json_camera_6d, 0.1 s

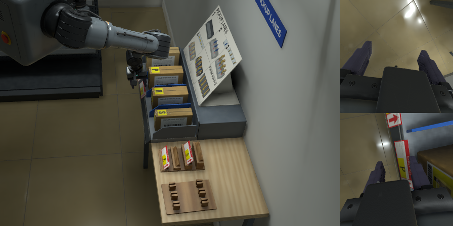R -153 -143 2038, 4 53 85, 99 -15 4, 50. L -463 -458 2165, -7 70 71, 78 48 -40, 94. Base. Camera 1397, 7 -70 -71
{"right": {"position": [-0.153, -0.143, 2.038], "rotation": [-0.147, -0.838, 0.526, 0.988, -0.147, 0.042], "gripper": 0.050}, "left": {"position": [-0.463, -0.458, 2.165], "rotation": [0.623, -0.525, 0.580, 0.780, 0.480, -0.402], "gripper": 0.094}, "base": [0.000, 0.000, 0.000]}

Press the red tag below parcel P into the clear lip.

{"right": {"position": [-0.157, -0.140, 2.041], "rotation": [-0.134, -0.839, 0.527, 0.991, -0.105, 0.086], "gripper": 0.050}, "left": {"position": [-0.463, -0.458, 2.165], "rotation": [0.623, -0.525, 0.580, 0.780, 0.480, -0.402], "gripper": 0.094}, "base": [0.000, 0.000, 0.000]}
